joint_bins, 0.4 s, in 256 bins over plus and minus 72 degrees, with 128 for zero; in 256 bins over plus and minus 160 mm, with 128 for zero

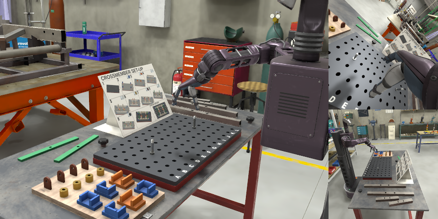R joints 100 63 -102 123 58 -68 69, 487 -199 206, 0 0 -100, 100 0 0, 81, tips 13 -11 103, 20 89 104, 5 90 105, -9 34 56, -18 33 50. Torso joints 692. Base. Camera -126 898 588, 52 -80 -31, -83 -55 3

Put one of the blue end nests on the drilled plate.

128 128 128 128 128 128 128 255 128 128 128 128 128 128 128 128 128 128 128 128 128 128 128 128 115 175 129
